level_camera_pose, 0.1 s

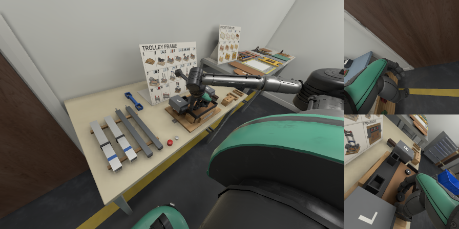R 180 373 454, 0 100 1, 77 -1 64, 30, tips 15 25 124, 24 69 125, 7 70 125, -10 40 66, -21 40 59. L -565 270 -199, 1 100 0, 92 0 -38, 31, tips 15 -24 125, 24 -70 125, 6 -70 125, -10 -40 66, -21 -39 60. Base. Head -42 34. Camera 1199, 11 69 71, 99 -16 0
R545593363500600501577499564030t500500500i500500500m500500500r500500500l500500500 L359568200501600500592500462031t500500500i500500500m500500500r500500500l500500500 B500500500 E500500

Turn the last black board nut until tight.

R545593363500600501538499592031t500499500l501500501 L359568200500600500592500462031i500499500
